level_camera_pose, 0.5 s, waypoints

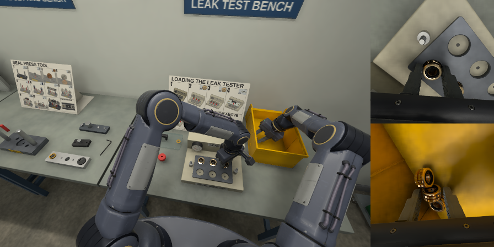R 386 672 512, -42 90 14, 73 42 -54, 36. L 186 652 350, 0 100 0, -86 0 -51, 30. Base. Camera 702, 0 74 68, 100 0 0
R596668378458590514573542446036 L546663338500600500414500449030 B500500500

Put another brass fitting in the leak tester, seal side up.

R596669378457589514573543446000 L546663338500600500414500449045 B501500500
